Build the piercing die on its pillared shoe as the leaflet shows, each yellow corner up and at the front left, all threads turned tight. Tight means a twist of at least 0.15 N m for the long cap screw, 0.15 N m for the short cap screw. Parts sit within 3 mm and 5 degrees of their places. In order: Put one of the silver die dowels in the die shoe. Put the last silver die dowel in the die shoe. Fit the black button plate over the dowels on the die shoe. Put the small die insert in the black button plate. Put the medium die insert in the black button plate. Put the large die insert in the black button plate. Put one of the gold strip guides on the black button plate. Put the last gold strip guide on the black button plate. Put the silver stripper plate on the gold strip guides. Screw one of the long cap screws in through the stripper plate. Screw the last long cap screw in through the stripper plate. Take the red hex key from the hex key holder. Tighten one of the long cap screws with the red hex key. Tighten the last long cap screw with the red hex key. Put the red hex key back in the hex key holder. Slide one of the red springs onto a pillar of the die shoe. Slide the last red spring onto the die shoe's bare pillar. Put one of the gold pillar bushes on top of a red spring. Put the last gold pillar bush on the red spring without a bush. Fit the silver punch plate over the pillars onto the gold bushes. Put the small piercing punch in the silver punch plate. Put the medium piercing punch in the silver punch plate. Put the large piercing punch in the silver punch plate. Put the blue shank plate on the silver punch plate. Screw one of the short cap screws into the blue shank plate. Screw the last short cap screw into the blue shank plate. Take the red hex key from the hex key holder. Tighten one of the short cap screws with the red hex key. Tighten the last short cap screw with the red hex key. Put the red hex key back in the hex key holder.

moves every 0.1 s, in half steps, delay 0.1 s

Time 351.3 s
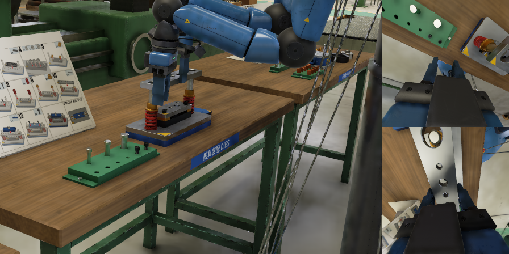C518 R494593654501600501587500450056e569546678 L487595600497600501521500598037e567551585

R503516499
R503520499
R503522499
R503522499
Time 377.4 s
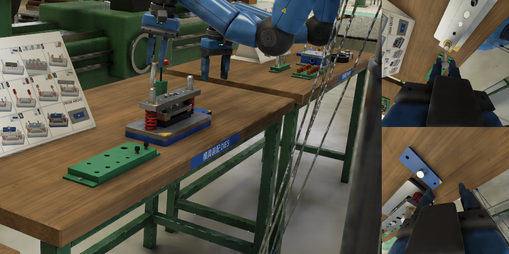C518 R526601705501600500586499551065e603553688 L481576627490599499598510484021e555547597

L546514599502526492500
L545522594501526491500
L539532576499520490500
L529538557498514492500
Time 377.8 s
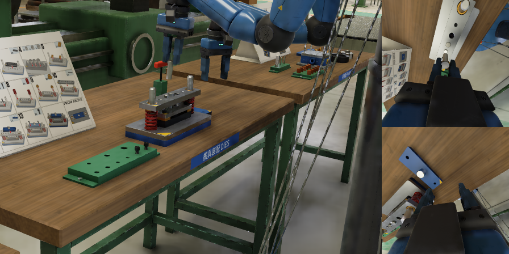C518 R526601705501600500586499551065e603553688 L493579651495600502593506463021e556546604

L517540533499508495500
L508536514500504496500
L504524505
L502512501500500500500
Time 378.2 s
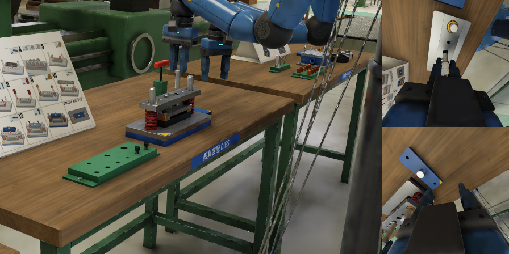C518 R526601705501600500586499551065e603553688 L497587660499600500590501456021e556544608

hold
L500500500
L500500500
hold
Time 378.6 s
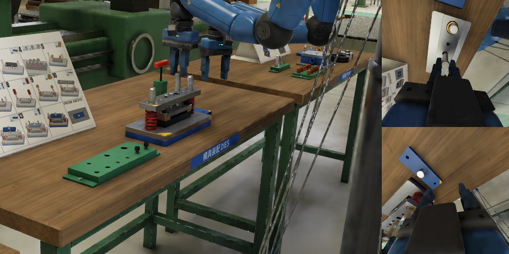C518 R526601705501600500586499551065e603553688 L497589660500600500590500456021e556545607

hold
hold
L500508500
L499516502
L499520502
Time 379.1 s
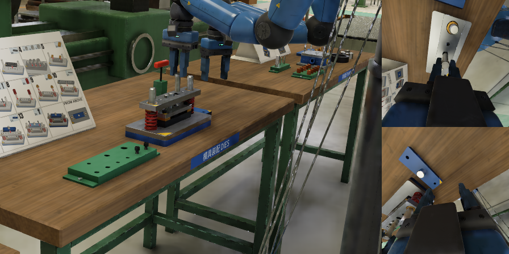C518 R526601705501600500586499551065e603553688 L497590660500600500590500456021e556545607

L500520500
L501524498
L501528498
L500530500
